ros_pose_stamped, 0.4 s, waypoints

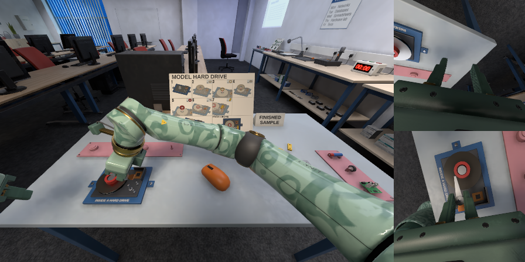R 508 132 89, 12 40 -91, 96 -28 0, 17. L 478 361 124, 40 14 -91, 1 99 15, 48. Base. Camera 222 -22 429, 77 -20 -61, -26 -97 0
right_pose: {position: {x: 0.5076, y: 0.1317, z: 0.0890}, orientation: {x: -0.782, y: -0.587, z: -0.170, w: 0.127}}
right_gripper: {position: 0.0171}
left_pose: {position: {x: 0.4777, y: 0.3613, z: 0.1236}, orientation: {x: 0.021, y: 0.976, z: 0.074, w: 0.202}}
left_gripper: {position: 0.0484}
base: {forward: 0.0000, left: 0.0000, turn_left: 0.000}

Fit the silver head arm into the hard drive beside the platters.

right_pose: {position: {x: 0.5012, y: 0.1382, z: 0.0825}, orientation: {x: -0.781, y: -0.587, z: -0.169, w: 0.128}}
right_gripper: {position: 0.0122}
left_pose: {position: {x: 0.4780, y: 0.3613, z: 0.1234}, orientation: {x: 0.021, y: 0.976, z: 0.074, w: 0.202}}
